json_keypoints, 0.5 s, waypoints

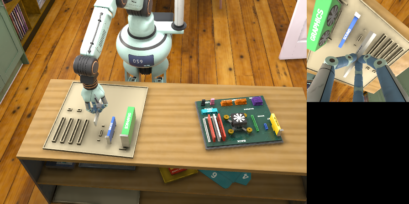R 613 -128 163, 0 -1 -100, 0 -100 1, 1, tips 0 -11 145, 4 5 145, -6 6 143. Base. Camera 1472 231 1176, -67 -9 -74, -8 100 -4
{"arm": {"points": [612.5, -126.4, 283.5, 612.8, -117.5, 163.3, 612.8, -138.3, 163.6], "thumb": [0.0, -10.8, 145.3], "index": [3.6, 5.3, 145.1], "middle": [-5.5, 5.6, 143.4]}, "base": [0.0, 0.0, 0.000]}

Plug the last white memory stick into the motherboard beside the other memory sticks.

{"arm": {"points": [606.9, -1.1, 278.7, 605.2, 35.7, 158.4, 608.1, -39.8, 159.1], "thumb": [0.0, 28.2, 110.7], "index": [-36.2, -21.2, 90.2], "middle": [32.9, -19.0, 93.7]}, "base": [0.0, -0.1, 0.000]}
